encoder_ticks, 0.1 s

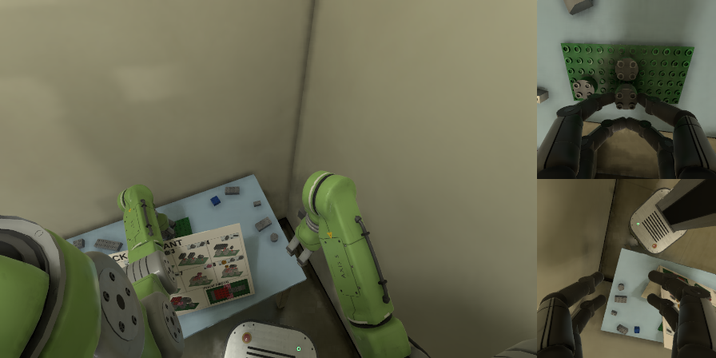R joints -29 -48 88 76 113 156 1, 345 -53 312, 0 0 -100, -77 63 0, 60, tips 18 -38 146, 18 37 147, -18 37 147, -18 -38 147. L joints 40 1 34 43 30 -101 114, 383 460 50, -8 -4 -100, 54 -84 -1, 25, tips 19 19 146, 18 -21 146, -18 -5 141, -18 5 141. Torso joints 835. Base. Camera 104 14 932, 57 10 -81, 17 -99 0
1723,1497,3051,2913,3331,3826,2055,60,18,-38,146,18,37,147,-18,37,147,-18,-38,147,2504,2061,2435,2543,2386,903,3342,25,19,19,146,18,-21,146,-18,-5,141,-18,5,141,835,0,0,2048

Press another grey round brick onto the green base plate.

1723,1497,3051,2914,3331,3826,2056,60,18,-39,147,18,38,147,-18,38,147,-18,-38,147,2506,2081,2409,2526,2374,934,3323,10,19,-7,134,18,17,127,-18,16,129,-18,-16,128,835,0,0,2048
